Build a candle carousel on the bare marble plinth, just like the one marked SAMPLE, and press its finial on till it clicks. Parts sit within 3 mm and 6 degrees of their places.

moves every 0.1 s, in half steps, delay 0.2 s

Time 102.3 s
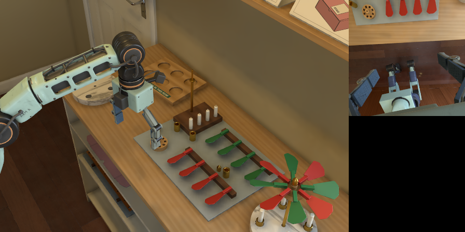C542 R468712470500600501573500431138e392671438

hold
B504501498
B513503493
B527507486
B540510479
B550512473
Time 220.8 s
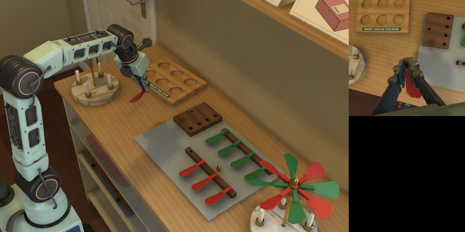C542 R463737566518592535588500453009e398662471

R432466574500476503500
R432466574501478501500
R432466574500480500500
R431468575500480500500
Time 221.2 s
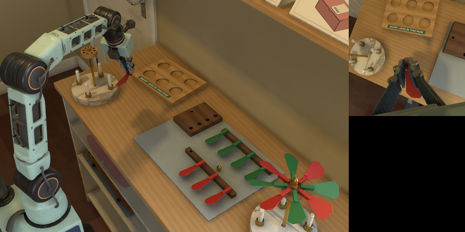C542 R448730582511592537595501469009e401663477

R429470576501480501500
R429474574501482501500
R431480572501484501500
R434488569501486501500
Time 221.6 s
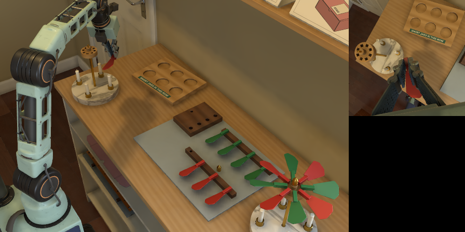C542 R432723598505592538599502483009e404666487

R447498554501488501500
R463502536
R483502517
R493500507500498500500
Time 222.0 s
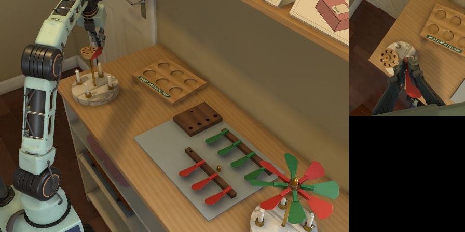C542 R421722609501592538600502491009e405669497

R500500500500498500500
hold
hold
R484500498
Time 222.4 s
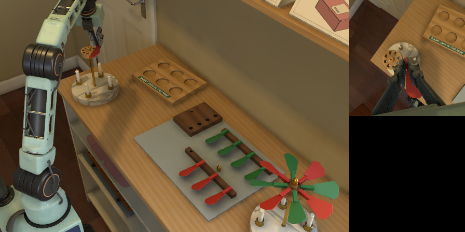C542 R420722610501592539600502492009e405669497

R465502495
R449502493501500499500
R446506493
R459516495503500500500
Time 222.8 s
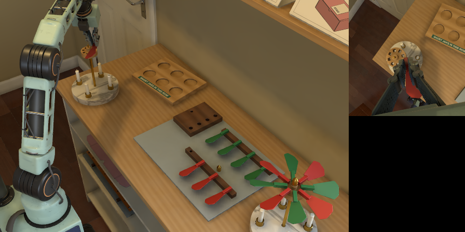C542 R411722609501592539600502492009e403668495

R476526498
R492520500
hold
hold
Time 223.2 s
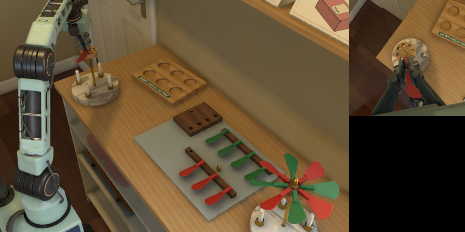C542 R407726609501592540600502492009e401667493

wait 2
R500504500
R500510500
R500512500
R500512500
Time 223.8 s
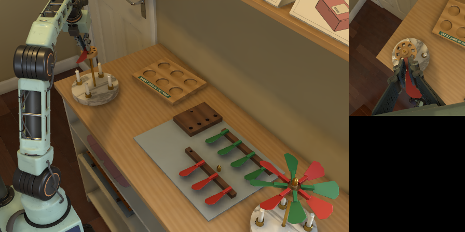C542 R407727609501592540600502492009e401667493

R500510500
R500510500
R500512500
R500512500
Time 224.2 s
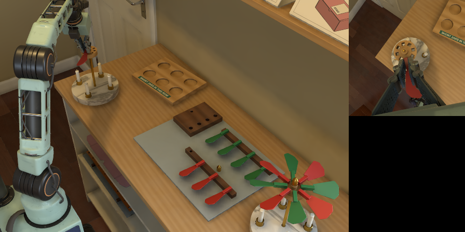C542 R407730609501592540600502492009e401667493

R500510500
hold
hold
hold
